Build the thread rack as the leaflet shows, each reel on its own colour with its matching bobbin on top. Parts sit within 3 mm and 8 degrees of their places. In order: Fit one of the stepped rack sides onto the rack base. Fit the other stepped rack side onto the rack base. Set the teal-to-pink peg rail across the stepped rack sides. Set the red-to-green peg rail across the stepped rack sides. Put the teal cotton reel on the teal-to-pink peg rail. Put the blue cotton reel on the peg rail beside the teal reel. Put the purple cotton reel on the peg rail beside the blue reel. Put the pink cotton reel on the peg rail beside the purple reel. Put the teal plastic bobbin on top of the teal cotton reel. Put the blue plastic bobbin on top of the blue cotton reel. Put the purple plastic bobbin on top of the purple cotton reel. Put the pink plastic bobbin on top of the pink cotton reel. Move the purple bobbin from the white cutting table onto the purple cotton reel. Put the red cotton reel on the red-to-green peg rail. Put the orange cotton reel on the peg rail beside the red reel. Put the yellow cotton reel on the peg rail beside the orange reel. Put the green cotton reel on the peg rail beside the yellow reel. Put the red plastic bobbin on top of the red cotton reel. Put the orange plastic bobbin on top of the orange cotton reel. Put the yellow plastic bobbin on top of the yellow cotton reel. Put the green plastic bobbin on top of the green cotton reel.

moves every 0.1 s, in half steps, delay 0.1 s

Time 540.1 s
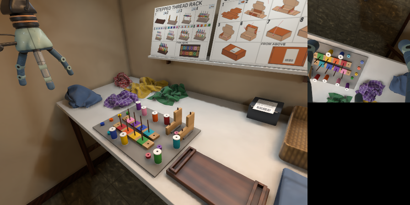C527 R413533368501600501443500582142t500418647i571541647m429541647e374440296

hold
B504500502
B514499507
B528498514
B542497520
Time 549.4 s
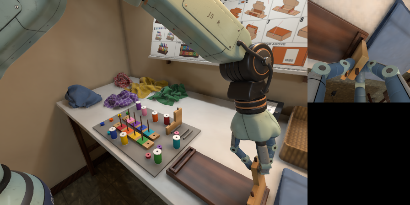C527 R559582313520595475569469435006t500484646i505506644m495506643e474475319

hold
R499504502499500502500
R499508502500500504500
R501510503500500504500
R501508503
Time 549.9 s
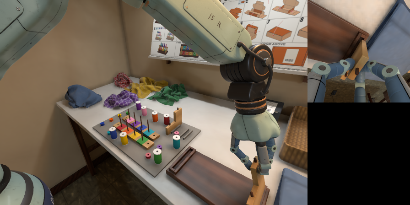C527 R558583313518595475570470435006t500484646i505506644m495506643e475477319

R502506505
R504502506
R502502501504500495500
R495502496509500491500
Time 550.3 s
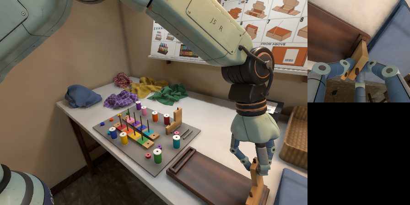C527 R559584314518595475570470435005t500484646i505506644m495506643e475477319

R493502497509500495500
R495502498505500502500
R504502495508500510500
R511502490516500518500
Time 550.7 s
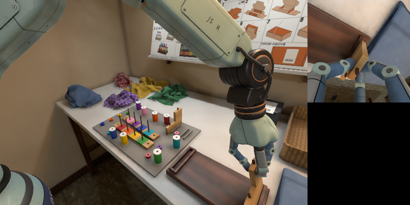C527 R558584313519596480569473433006t500484646i505506644m495506643e475477317

R516504485520500520500
R516504483520500520500
R516508485520500518500
R515510487517500516500
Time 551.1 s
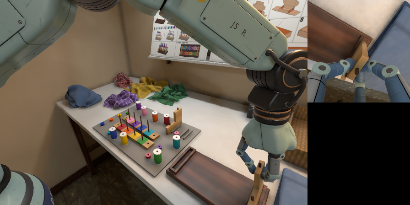C527 R561585311505600494572492431006t500484646i505506644m495506643e482485311

R509508491511500509500
hold
hold
hold
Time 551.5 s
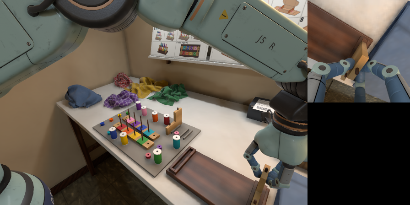C527 R562587309499600501572501431006t500484646i505506644m495506643e484489308

Rt500516492i485489489m514489490
Rt500506498i495496497m505496497
Rt500499500i501500500m499500500
Rt500497500i503502500m497502500
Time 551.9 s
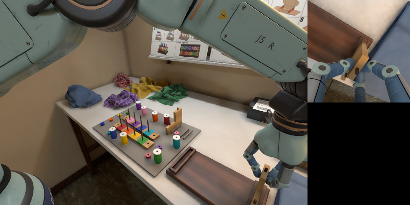C527 R562587309499600500572501431007t500483647i506507644m494506644e484489308

Rt500496499i504502500m496502500
Rt500486499i516508501m485507501
R501498498t500486500i517507502m484507502
R501492498t500492501m486506503
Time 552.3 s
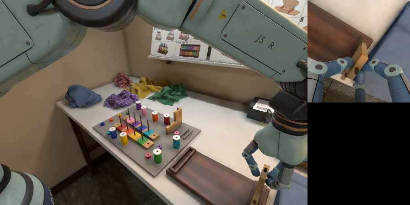C527 R562587309499600500572501431025t500474646i514511645m486511644e484489308

R500474500t500499500
R498456504t500502500i503501501m496501501
R493454515
R485460533i501500500
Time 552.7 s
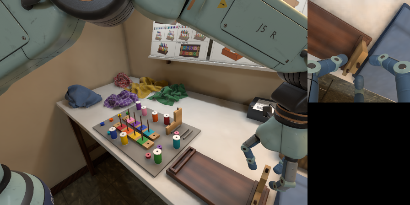C527 R562580310499600500572501431043t500470646i525515647m475515647e482485309

R473470560i501500500
R462476584
R455484596498500499500
R454488598
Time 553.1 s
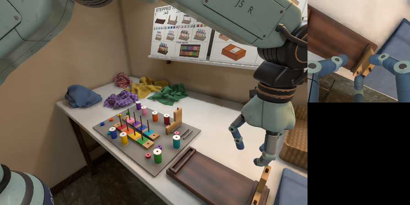C527 R555574324499600500572501431043t500470646i526515647m475515647e476477317

R455492600
R456496598
R453498599
R454500598501500498500
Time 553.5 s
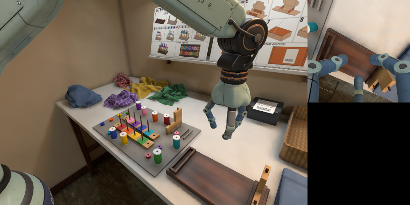C527 R545573345500600500572500431043t500470646i526515647m475515647e469472327

R456502598
R456504598
R454506598
R454508598
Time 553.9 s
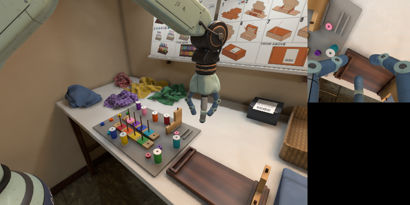C527 R535573367501600500572499431043t500470646i526515647m475515647e464471336

R454510598500500500500
R457512595
R461512586501500498500
R469516565
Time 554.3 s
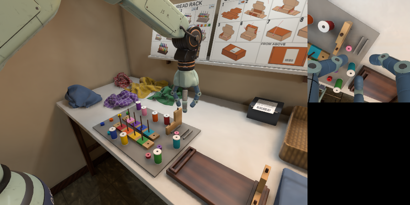C527 R525575388501600499572499431043t500470646i526515647m475515647e460474346

R482522540
R493526516
R498518504
R500508500
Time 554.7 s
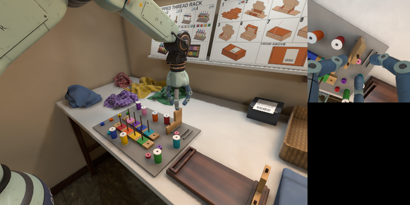C527 R521580395501600500572499431043t500470646i526515647m475515647e460476349

hold
hold
R501516498t500505500i496497500m504497500
R501532498502500501500
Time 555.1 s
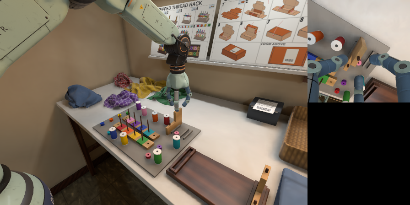C527 R521582395501600500572499431042t500471646i525515647m475514647e460477349

R501536498i496497500m504497500
R500530500t500505500i495498500m505498500
R500524500i495498500m505498500
R500518500t500504500i495498500m505498500
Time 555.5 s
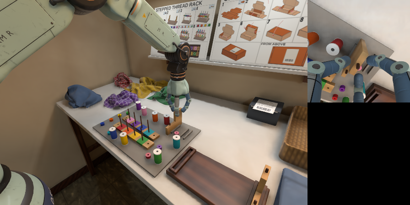C527 R521588395501600501572500431029t500477646i520511647m481511647e462480350

R500510500t500505500i495497500m505497500
Ri496497500m505497500
R500500500t500505500i495497500m505497500
Rt500505500i495497500m505497500
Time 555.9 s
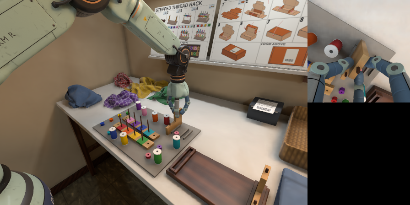C527 R521590395501600501572500431018t500482647i515509647m486508647e462481351

Rt500499500i495497500m503498500
Ri495496499m500499499
Rt500499499i494496499
Ri494496499
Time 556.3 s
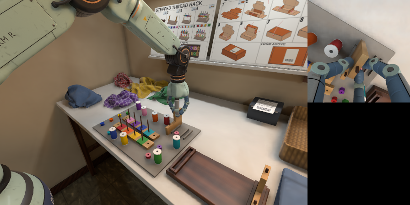C527 R522590395501600501572500431014t500480647i510506647m488507647e462481351

hold
Rt500501500i495496499
Rt500509496i490493493m509495495
R500496500t500517492i482488485m519489488
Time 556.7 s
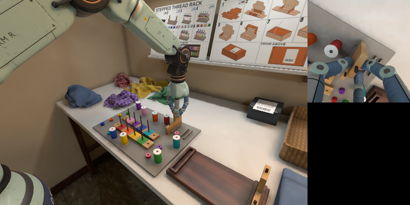C527 R522590395501600501572500431011t500480647i505505647m488507646e462481351

R500480500t500522488i476484479m525486482
R499462497i479485482m521488485
R499450482496500498500t500521489
R498444462493500497500i479485481
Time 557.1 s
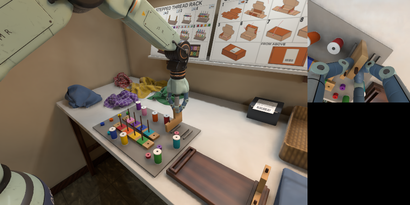C527 R521583394502600500572499431005t500482646i503505645m493505643e460477349

R497446439490500493500
R493454422486500492500
R492468411483500488500
R494484407482500487500
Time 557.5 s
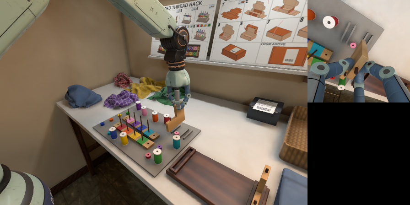C527 R521573378508599491571488431005t500483646i503505645m493505644e455465342

R494502407480500486500
R494518412481500489500
R494530416484498491500
R493534427488498492500
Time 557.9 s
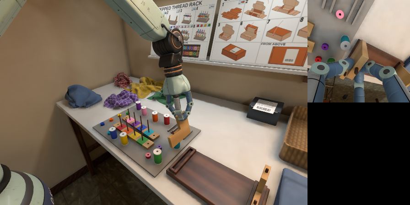C527 R520576358517596479570473434005t500483646i503505645m493505644e452460337

R496532450492500494500
R499526473
R499516488
hold
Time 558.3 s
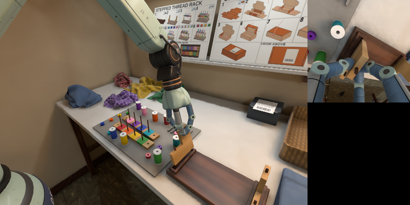C527 R520582350520595476569469435005t500483646i503505645m493505644e454461336

R500500500
hold
hold
R502506501500498504500
R504512500500494509500
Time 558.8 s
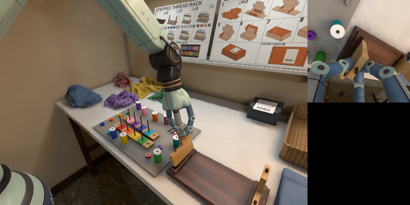C527 R520582350519595476570469435005t500483646i503505645m493505644e454462336

R504512500499496508500
R504508502
R502504505
R502502505501500498500
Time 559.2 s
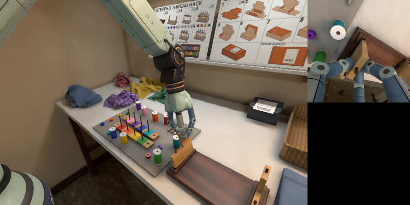C527 R520584351516596475572472437005t500483646i503505645m493505644e456464337

R500502500504500495500
R495504496508500493500
R493502497509500495500
R496500498506500501500
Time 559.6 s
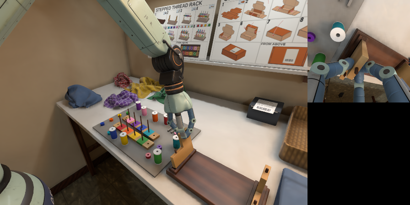C527 R520585351519596479571472436005t500483646i503505645m493505643e455462336

R504502495510500511500
R509502489516500518500
R515504482520500520500
R516506483520500520500
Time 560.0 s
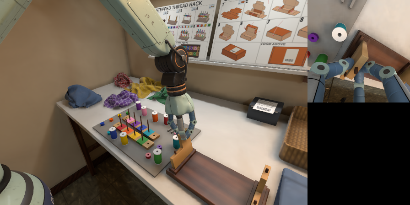C527 R521585349510599488573484434005t500483646i503505645m493505643e459463332

R516510485518500519500
R515510487517500516500
R510506493511500509500
hold
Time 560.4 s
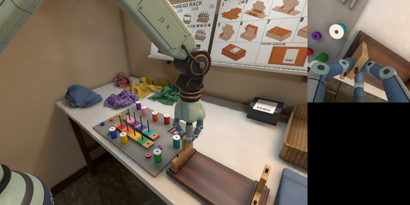C527 R524587346498600500574502433005t500483646i503505645m493505643e464466328

hold
R500500500500500500500
hold
Rt500490500i507501500m493504501
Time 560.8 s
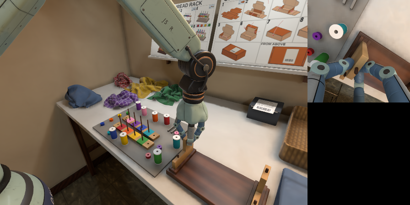C527 R524587346497600501574503433005t500483646i503505645m493505643e464467328

Rt500492498m492504502
Ri514505506m487507506
Rt500494498i514506505m487507505
Rt500497501i513507505m487507504
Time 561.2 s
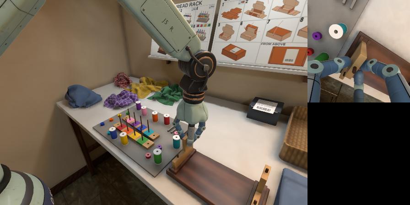C527 R524587347497600501574503433023t500475644i512507648m484510647e464467328

Rt500499502i513508504m487508503
Rt500501503i513508504m487508503
Ri514508503m486508502
Ri514508502m486508501
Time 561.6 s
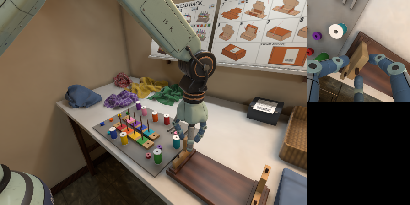C527 R524587346497600501574503433048t500473646i528516653m468518651e464467328

Ri513507500m486508500
Ri512507500m486508500
Ri510506499m486508499
Ri510506499m487508498
